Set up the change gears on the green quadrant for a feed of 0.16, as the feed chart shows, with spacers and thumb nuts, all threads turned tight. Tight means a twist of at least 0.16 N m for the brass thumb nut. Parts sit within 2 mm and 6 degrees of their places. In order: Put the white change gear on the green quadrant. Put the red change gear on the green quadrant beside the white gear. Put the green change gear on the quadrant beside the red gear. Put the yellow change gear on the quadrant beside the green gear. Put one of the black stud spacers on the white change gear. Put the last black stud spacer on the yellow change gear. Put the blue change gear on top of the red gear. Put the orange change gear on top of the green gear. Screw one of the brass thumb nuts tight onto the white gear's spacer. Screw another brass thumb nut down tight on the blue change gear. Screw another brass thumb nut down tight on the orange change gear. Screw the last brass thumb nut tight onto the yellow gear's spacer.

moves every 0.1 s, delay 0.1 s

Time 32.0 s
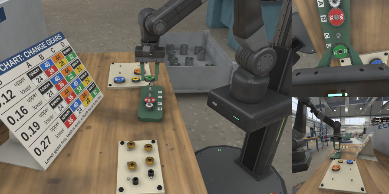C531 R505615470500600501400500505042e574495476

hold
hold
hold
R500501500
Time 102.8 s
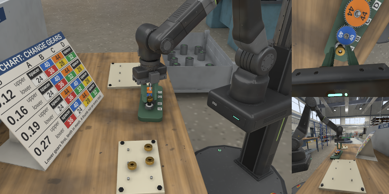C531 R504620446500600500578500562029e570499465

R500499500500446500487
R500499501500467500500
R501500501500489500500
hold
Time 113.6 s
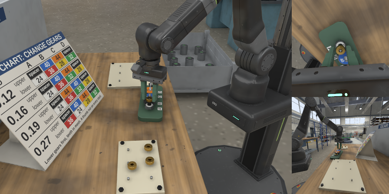C531 R504617445500600500409500542029e571498466

R500482475500472500500
R500490468500459500500
R500495468500453500500
R500498469499451500500
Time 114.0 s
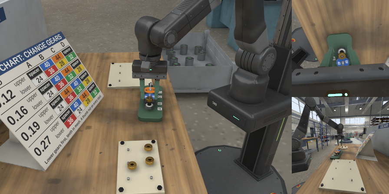C531 R504612432500600501401500488034e573499462

R500500469499450500500
R500501469500449500500
R500501469500450500500
R500501469500450500500
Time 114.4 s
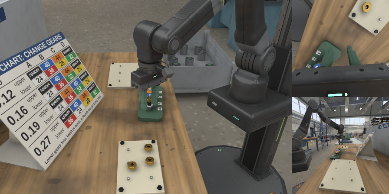C531 R504613418500600501437500422034e571502455

R501501469499450500500
R501502470499450500500
R500503470500449500500
R500505469500450500500
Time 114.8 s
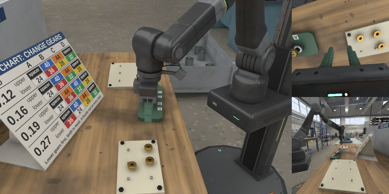C531 R503614404500600500510500400034e569506447

R500508469500451500500
R500512473500461500500
R500517480500479500500
R500515488499492500500
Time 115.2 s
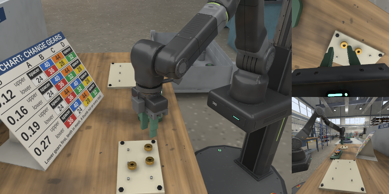C531 R503619392500600501561501421034e567512439

R500507496
R501501500
hold
hold
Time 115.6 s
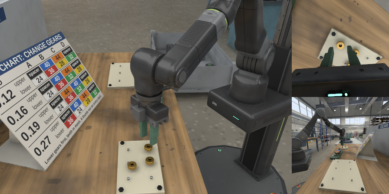C531 R503621391500600500562500422034e566513438

R500508501
R500517501
R500518501
R501513501
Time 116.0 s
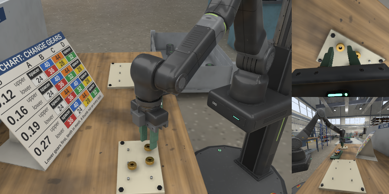C531 R503627391500600500562500422034e564515436

R501507501
R501504501
hold
hold
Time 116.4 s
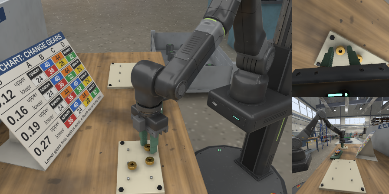C531 R503630391500600500562500422034e564516435

R500499501500500500482
hold
hold
hold
hold
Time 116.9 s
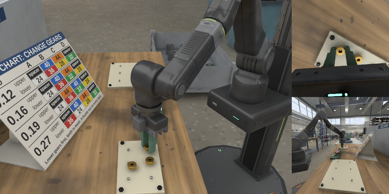C531 R503630391500600500562500422024e563516435

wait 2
R501499500500500500490
hold
R500499501
hold
R500497501
R501488501
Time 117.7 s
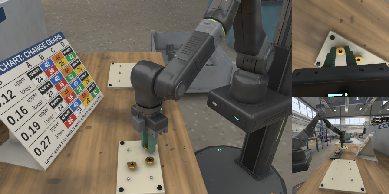C531 R503630391500600500562500422024e564516435

R501478503500497500500
R501470512500485500500
R500467522500471500500
R500473531500459500500
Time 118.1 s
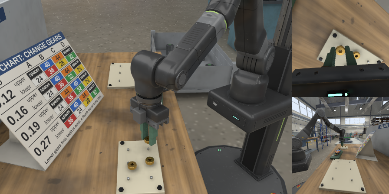C531 R503620394500600500574500433024e567510442

R501483536500452500500
R501491539500449500500
R501494539500448500500
R501496540501448500500
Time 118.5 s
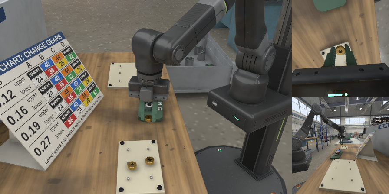C531 R503613410500600499600500499024e570504452

R501498540501449500500
R502499540500449500500
R502499540500448500500
R501499540500448501500
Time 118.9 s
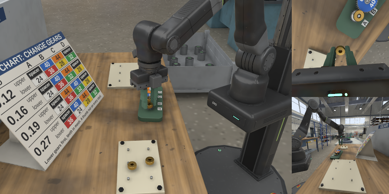C531 R504613427501600500571500570024e572500460

R501499540500449501500
R501500541500449500500
R501501540500453500500
R502503535501469500500
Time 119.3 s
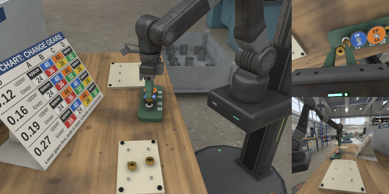C531 R504613445500600499502501600024e574497468

R502505528501485500500
R501503515500494500500
R501501505
hold
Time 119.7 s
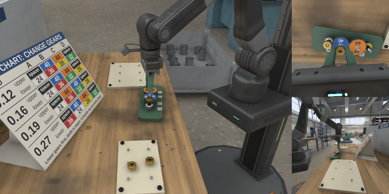C531 R504615455500600500480500598024e573496471

hold
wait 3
R501499499
hold
hold
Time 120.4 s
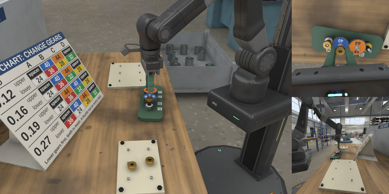C531 R505615455500600500480500598024e573496471

hold
R501502501
R501504501
R501506501
R501507501
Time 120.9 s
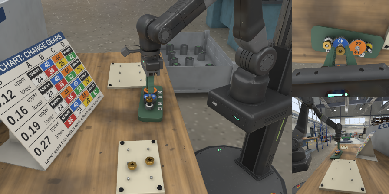C531 R505616455500600500480500598024e572497470

R501507500
R501506500
R501504500
R501502501
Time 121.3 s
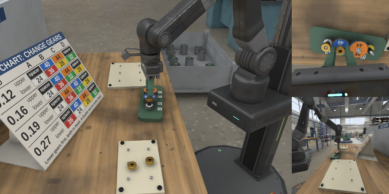C531 R505619455500600500480500598024e571498470

hold
hold
R501501501501525500500
R501501501501549500500
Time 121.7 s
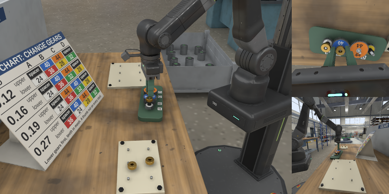C531 R505619455500600500495500600024e571498470

R501501501500558500500
R501501501500559500500
R501501501501559500500
R501501501501558500500
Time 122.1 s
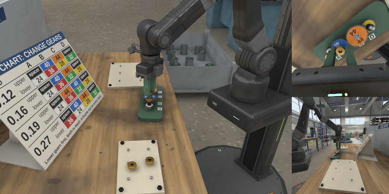C531 R505619455500600500574500568024e571498470

R501501501500558500500
R501501501500559500500
R501501501500559500500
R502501501500559500500
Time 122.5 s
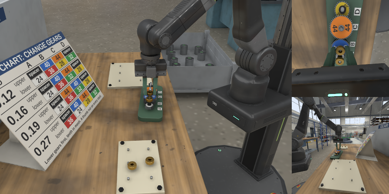C531 R505619455500600500599500486024e571498470

R502501500500559500500
R502501500500559500500
R501501500500559500500
R501501500500559500500
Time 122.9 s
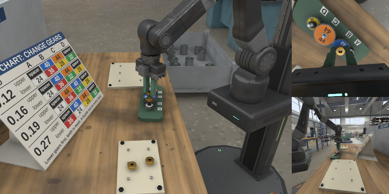C531 R505619455500600500552500414024e571498470

R501501500500559500500
R501501500500559500500
R501501500500559500500
R501501500500559500500
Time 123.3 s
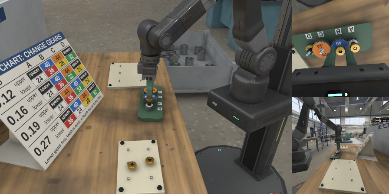C531 R505619455500600500466500406024e571498470

R501501500500558500500
R501501500500558500500
R501501500500559500500
R501501500500559500500
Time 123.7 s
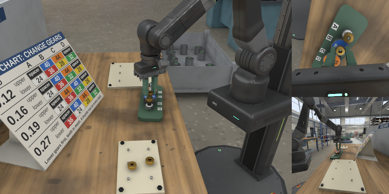C531 R505619455500600500406500466024e571498469

R501501500500559500500
R501500500500559500500
R501500501500559500500
R501501501500555500510
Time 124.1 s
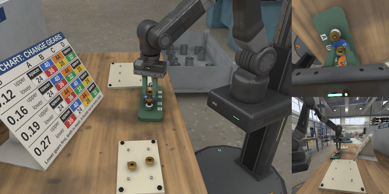C531 R505620455500600500415500552024e571498470

R501500501500534500505
hold
R501500500
hold
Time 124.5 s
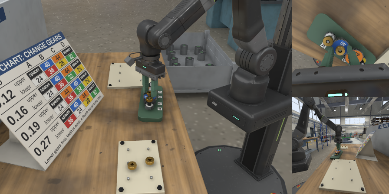C531 R505620455500600500434500575034e571498470

hold
R500499500500496501500
R501497500500476501500
R501496501500454500500
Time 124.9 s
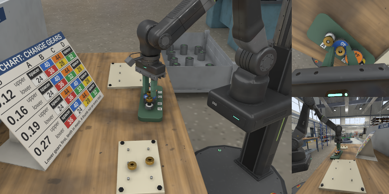C531 R505619455500600500423500564029e571498470

R501495501500444500500
R501495500500442500500
R501497500500441500500
R501499500500441500500
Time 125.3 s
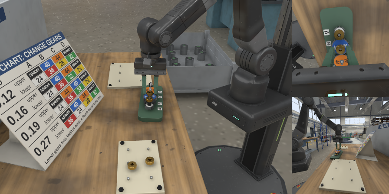C531 R505618455500600500402500482029e572497470

R501500501500442500500
R501499501500442500500
R501499500500442500500
R501499500500442500500
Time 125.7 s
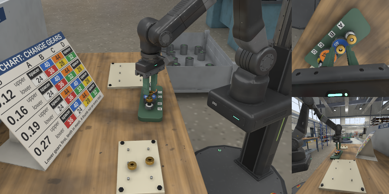C531 R505618455500600500452500412029e572497470

R501500500500442500500
R501500500500442500500
R501500500500442500500
R500500501500442500500
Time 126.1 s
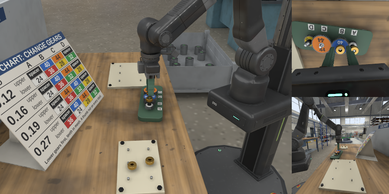C531 R505618455500600500538500407029e572497470

R500502501500441500500
R501503500500441500500
R501504500500442500500
R501503500500446501487
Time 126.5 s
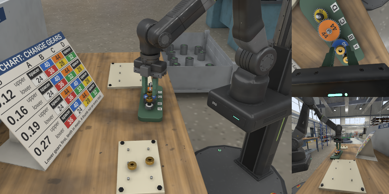C531 R505619455501600500596499471029e571498470

R501501501500467501500
R501500501500489500500
hold
R501500500500500500500
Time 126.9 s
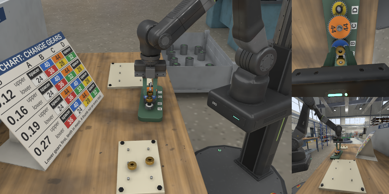C531 R505620455500600500600500501024e571498470

R501500500500500500492
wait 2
R501500500500525500500
R501500500500549500500
R501500501500557500500
R501500501500558500500
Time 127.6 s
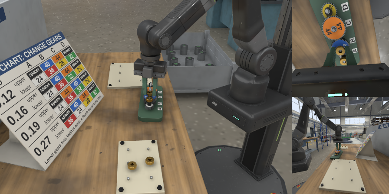C531 R505620455500600500589500455024e571498470

R501500500500559500500
R501500500500558500500
R501500500500558500500
R501500500500558500500
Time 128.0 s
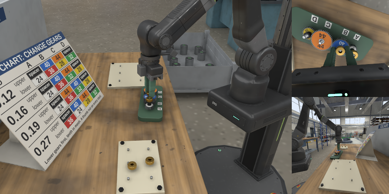C531 R505620455500600500521500402024e571498469

R501500500500558500500
R501500500500559500500
R501500501500559500500
R501500501500558500500
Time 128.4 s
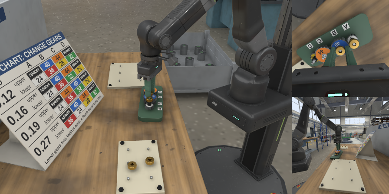C531 R505620455500600500437500422024e571498469

R501500500500558500500
R501500500500558500500
R501500500500558500500
R501500500500558500500
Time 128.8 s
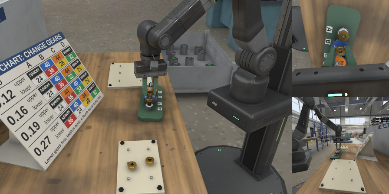C531 R505620455500600500400500499024e570498469

R501500500500558500500
R501500501500555500510
R501500501500534500506
R501500500500512500500
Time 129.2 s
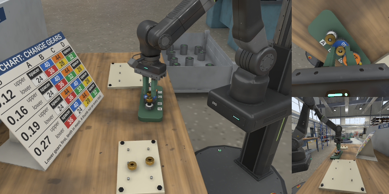C531 R505620455500600500431500572024e570498469

hold
R501499500
hold
R501499501500495501500
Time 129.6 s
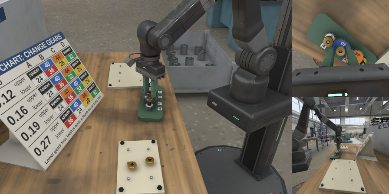C531 R505620455500600500434500576030e570498469

R501497501500475501500
R501495500500453500500
R500494500500444500500
R500495500500442500500
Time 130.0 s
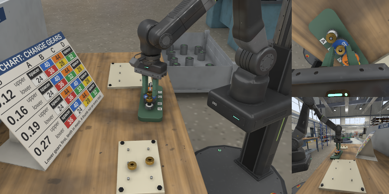C531 R505619455500600500407500536030e572497470

R501497500500442500500
R501498500500442500500
R501499501500442500500
R501500501500442500500
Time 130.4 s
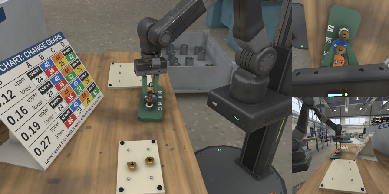C531 R505618455500600500413500451030e572497470

R501500500500442500500
R501499500500441500500
R501499500500441500500
R501499500500442500500
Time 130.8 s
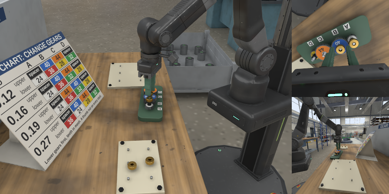C531 R505618455500600500484500401030e572497470

R501500500500442500500
R501501501500442500500
R500502501500442500500
R500504500500442500500
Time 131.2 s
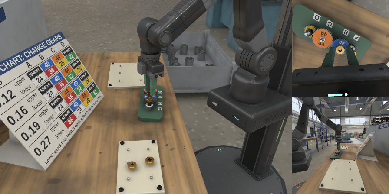C531 R505618455500600500566500425030e571497470

R501504500500442500500
R501503500500446501487
R501502500500466501500
hold
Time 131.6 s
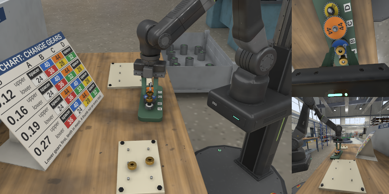C531 R505620455500600500600500496030e571498469

R501499501
R501499501500500500500
hold
R501499501500500500491
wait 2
R501499501500525500500
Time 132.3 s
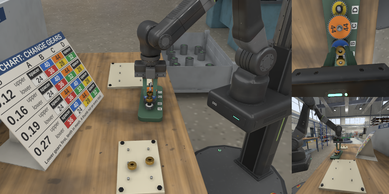C531 R505620455500600500600500501024e570498469

R501499501500550500500
R501499501500557500500
R501499501500558500500
R501499501500558500500
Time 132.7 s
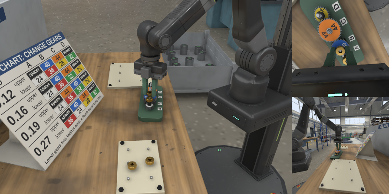C531 R505620455500600500577500436024e571498469

R501499501500558500500
R501499501500559500500
R501499501500559500500
R501499500500558500500
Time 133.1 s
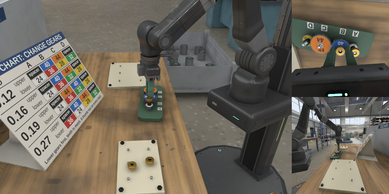C531 R505620455500600500499500400024e570498469

R501499500500558500500
R501499500500558500500
R501499500500559500500
R501499500500559500500
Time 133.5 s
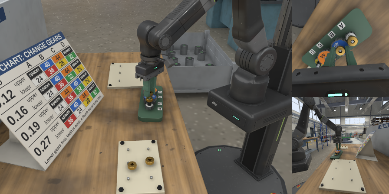C531 R505620455500600500422500438024e570498469

R501499500500558500500
R501499500500558500500
R501499500500558500500
R501499500500558500500
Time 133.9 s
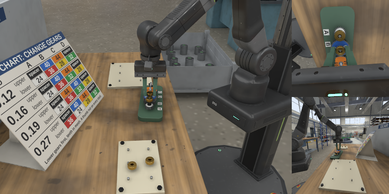C531 R505620455500600500402500522024e570498469

R501499500500554500510
R501499500500534500506
R501499500500512500500
hold
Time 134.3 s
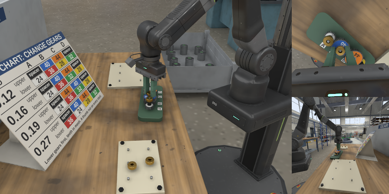C531 R505620455500600500434500575034e570498469

hold
hold
R501499501500496500500
R501497501500475500500
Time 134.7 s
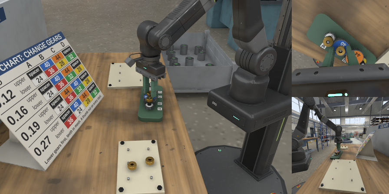C531 R505620455500600500434500575030e570498469

R501495500500453500500
R501494500500444500500
R501494500500442500500
R500496500500442500500
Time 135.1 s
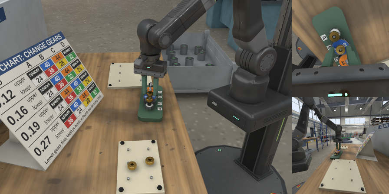C531 R505618455500600500401500515030e572497470

R500498501500442500500
R501500501500442500500
R501500500500442500500
R501499500500441500500
